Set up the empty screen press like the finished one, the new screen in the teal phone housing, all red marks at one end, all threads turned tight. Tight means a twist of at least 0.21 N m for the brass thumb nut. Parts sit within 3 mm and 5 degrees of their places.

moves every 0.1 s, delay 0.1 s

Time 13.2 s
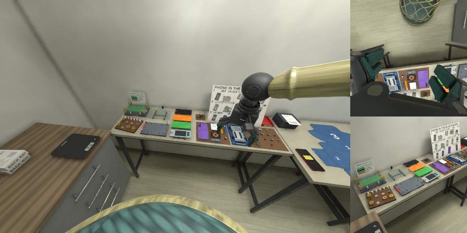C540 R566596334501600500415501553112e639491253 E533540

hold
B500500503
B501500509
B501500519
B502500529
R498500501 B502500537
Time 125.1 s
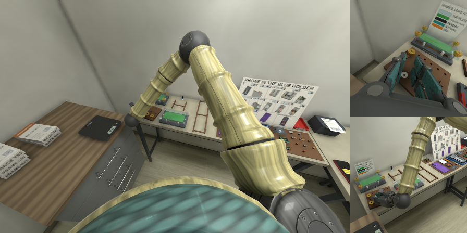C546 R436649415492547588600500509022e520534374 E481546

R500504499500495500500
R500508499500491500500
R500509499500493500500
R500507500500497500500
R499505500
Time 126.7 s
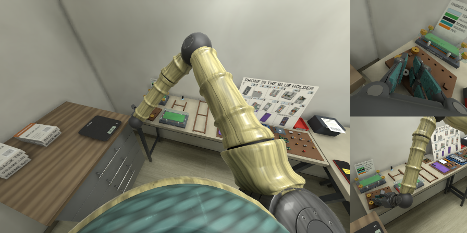C546 R436652415484547587598499519017e522535375 E481546

hold
R500501500500500500500
hold
hold
R501490500
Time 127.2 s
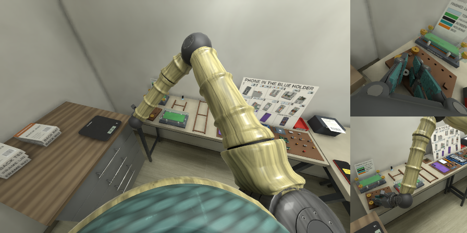C546 R436652415484547587598499519016e522535375 E481546

R505479500
R524475499e525474497
R546480497e539474498
R560486497e550479500
R566492498e555484500
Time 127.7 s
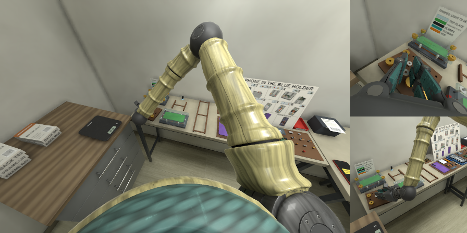C546 R446644414484547587598499519016e532526374 E481546

R567495497e557487498
R568496496e558489495
R568495497e560490493
R567495497e561490490
R567495497e563491486
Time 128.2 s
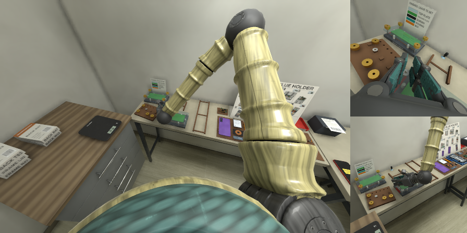C546 R481641413483547587598500519016e563519372 E481546

R567495497e565493482
R565494497e565494478
R561496497500500500500e560496476
R545501497e544501482
R528504498e525504490
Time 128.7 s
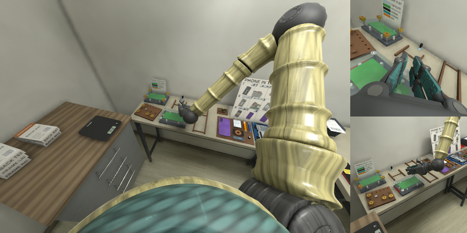C546 R516638411483547587598500519016e598516362 E481546

R512504499
hold
R500500500
hold
hold
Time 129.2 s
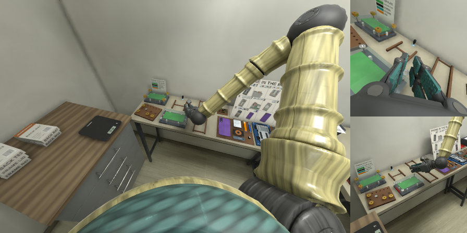C546 R524640411483547587598500519016e605517360 E481546

hold
R499504493
R499508488
R500508491501500500500
R500505497
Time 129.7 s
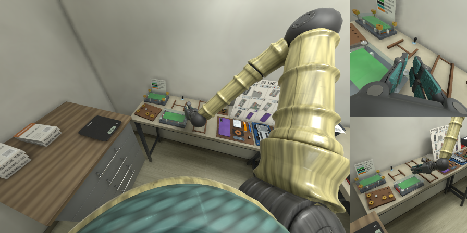C546 R524642408483547587598500519016e605519361 E481546

R499505499
R499506500
R500504500
R500501500500500500510
R500500500500500500506
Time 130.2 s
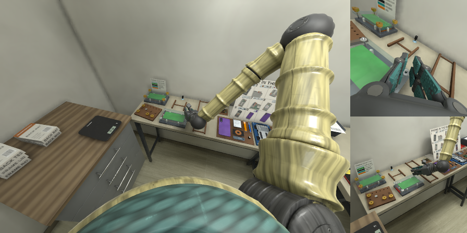C546 R524645408483546587598500519016e604522362 E481546

hold
hold
hold
hold
R495490500500501500500
R488483502500503500500
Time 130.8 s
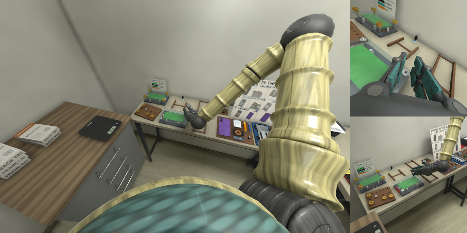C546 R524645408483546587598500519022e604522363 E481546

R469486508500507500500e460488511
R450494513500511500500e434496523
R437500515500513500500e421504527
R435501515499513500503e421507522
R437500514500514500503e424510517
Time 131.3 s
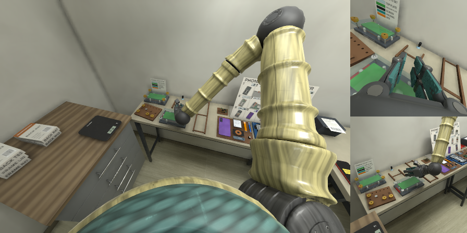C546 R505639412496546588600500504022e581518369 E481546

R437500514500514500500e428513512
R436501514500514500500e431516509
R436500515500513500500e433517505
R438500514500513500500
R439501514500513500500
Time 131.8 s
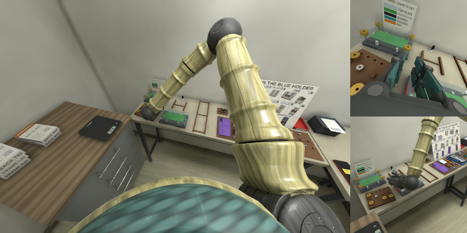C546 R471640420519547586598499478025e542526375 E481546

R441505514500513500500
R447511513500511501500
R468517508501506501500
R489520503501502500500
R501514501
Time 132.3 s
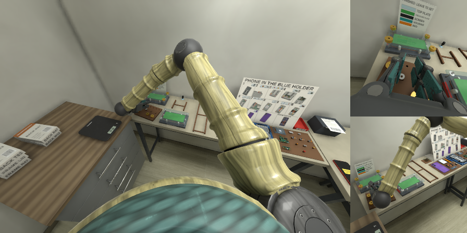C546 R443646427537547580591500458025e513543374 E481546

hold
hold
hold
hold
hold
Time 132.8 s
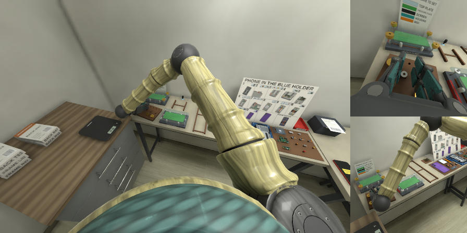C546 R443648427537547580591500458025e512544374 E481546

R501500500
R501500500
hold
hold
R499507499
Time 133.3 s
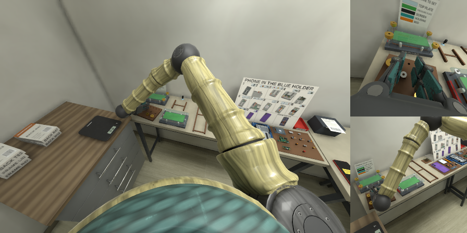C546 R443648427537547580591500458025e512544374 E481546

R499512499500500500497
R499510499
hold
hold
R500499500500500500497
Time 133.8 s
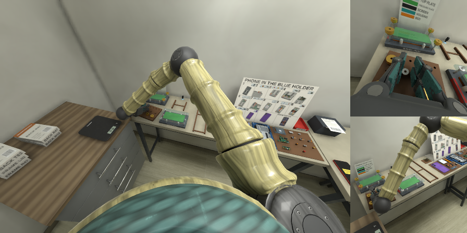C546 R443652427537547580591500458022e511546374 E481546

hold
R500500500500500500494
hold
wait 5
R499499499
hold
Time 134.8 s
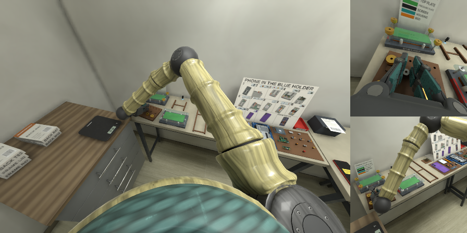C546 R443652427537547580591500458016e511546374 E481546

hold
R500500500
hold
R501495499
R503485498
R514480492
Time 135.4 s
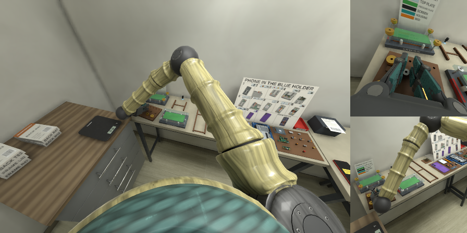C546 R443650426537547580591500458016e511546374 E481546

R533484482
R548490475
R555493472
R556494470e538479501
R556495469e538481500
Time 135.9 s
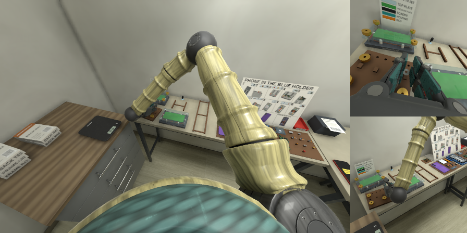C546 R464643415536547581591500459016e526534376 E481546

R556496470e537483499
R557496470
R557496470
R556495470
R556495470
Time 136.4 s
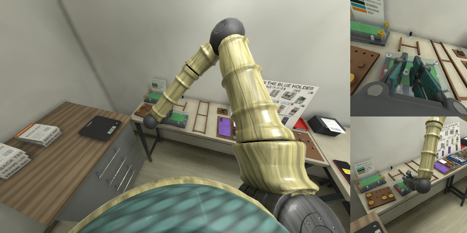C546 R495641399536547581591500459016e548525375 E481546

R555496471
R545499476
R531503483
R516505491
hold
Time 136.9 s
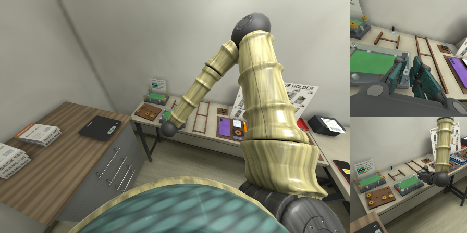C546 R518641387537547580591500459016e566522373 E481546

R501501499
hold
hold
R498503495e495501502
R497505491e491504503
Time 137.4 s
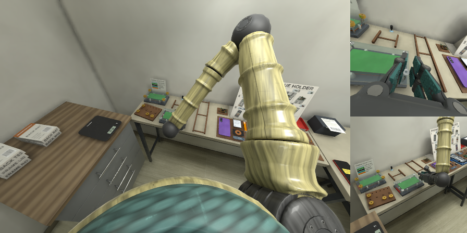C546 R518641387537547580591500458016e566523374 E481546

R498505493e492504503
R499504498
R500505500
R500505500
R500503500
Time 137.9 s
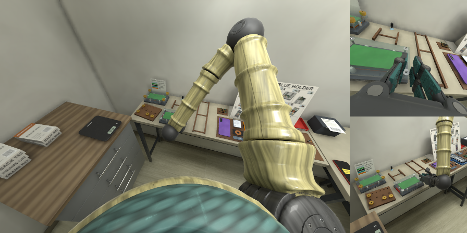C546 R517644385537547580591500458016e563525375 E481546

R500501499500500500510
R500500499500500501506
hold
R499500500500500500500
hold
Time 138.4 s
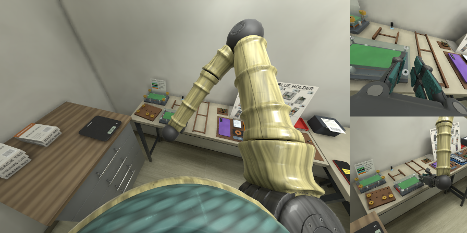C546 R518645385537547580591501458022e563526375 E481546

hold
hold
hold
R499490500500499500500
R496482502499496499500
R486483506495485497500
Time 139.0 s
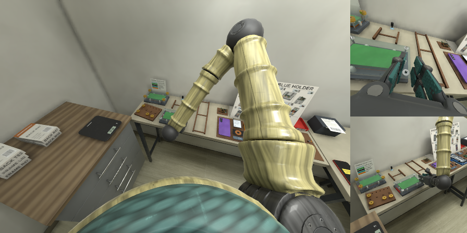C546 R517643384536547580591500459022e564525374 E481546

R475491510491473496500
R468497513490466495500e517471483
R467499514489464495503e521473481
R467500513488464495500e526475481
R467500513488464495500e526478482
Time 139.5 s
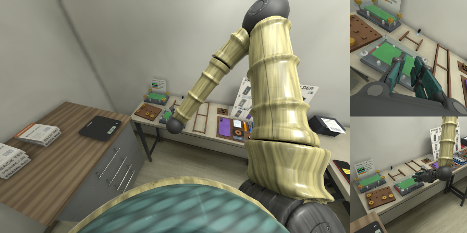C546 R504639390502558582599489505024e571511367 E481546

R467501513488463495500e520480483
R467501513488463495500e512480484
R467500512488463495500e499480486
R467500511488463495500e485480489
R468501511488463495503
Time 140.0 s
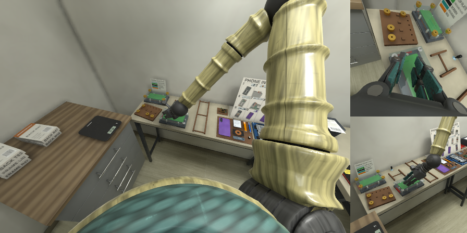C546 R486640397462575555573488567025e577500359 E481546

R468501512488463494500
R468501513491463493500
R468501512496464492500
R469501512502465491500
R469501513506465490500
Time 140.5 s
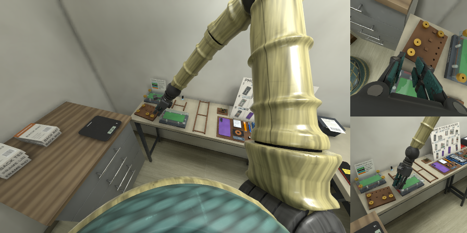C546 R469640403451586510514496599028e556494357 E481546

R469501513507464490503e455509503
R469501513508464490500e459512504
R470501513508465491500
R469501513508465491500
R469501513508465490500
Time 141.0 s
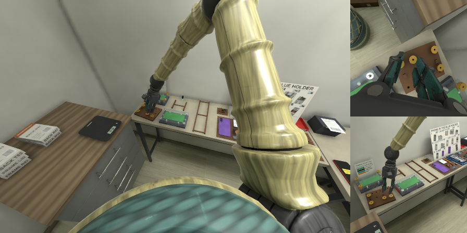C546 R453641410467594494448487585031e532499359 E481546

R469501514509465490500
R469501514508465491503
R470501513508465491500
R471502513508466491500
R473505512508469491500e468521498
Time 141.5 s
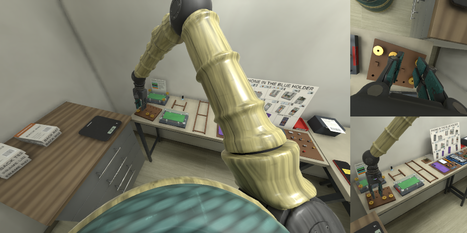C546 R436641417489599494406492532034e510509358 E481546

R481512508505479494500e478520501
R491517503503490498500
R499513501
R500504500
R500499500500500500500
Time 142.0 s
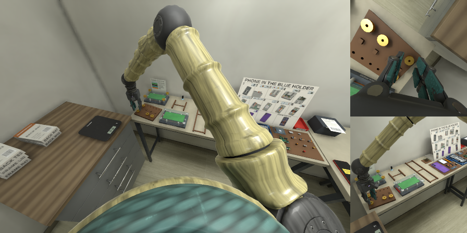C546 R428647421500600500400500499034e500517358 E481546

hold
R500500500
R500501500
R499507500
R498514500
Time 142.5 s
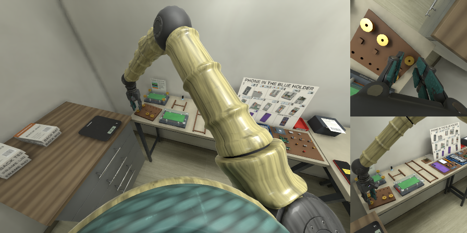C546 R428647421500600500400500499034e500517359 E481546

R498518500
R499516500
R500509499
hold
hold
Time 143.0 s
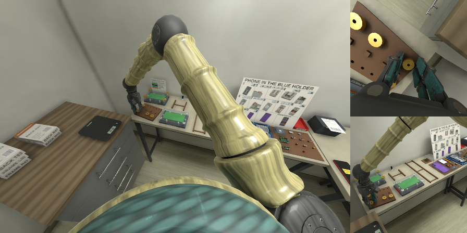C546 R428654421500600500400500499034e498522360 E481546

R500499500500500500466
hold
R500500500
hold
hold
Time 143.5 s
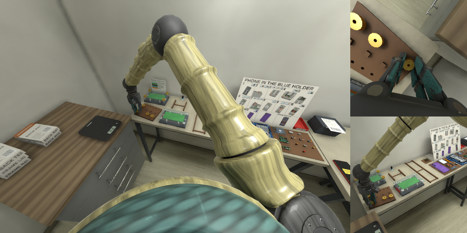C546 R428654421500600500400500499024e498522360 E481546

hold
R500490500
R503481500500497500500
R513478499500486500500
R524481498500473500500e533484507
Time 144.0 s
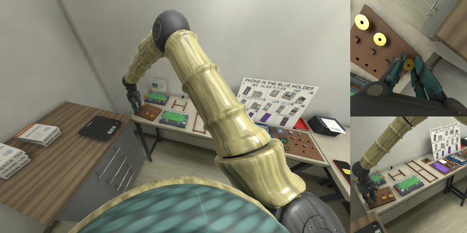C546 R429649421500600500400500495024e499520359 E481546

R531487498500466500500e541487511
R534491499500463500500
R534494498499463500500
R533494498499463500500
R534494498500462500500
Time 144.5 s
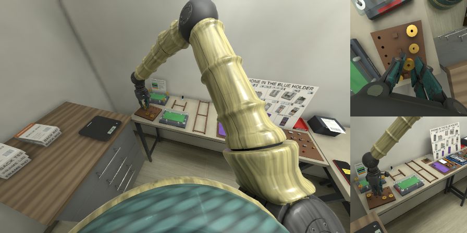C546 R446644420500600500423500436024e519513364 E481546

R534494498500462500500e545499508
R533494497500463500500e545502508
R533495498499463500500e544503507
R533494498499463500500e543502505
R534494497500463499500e544504504
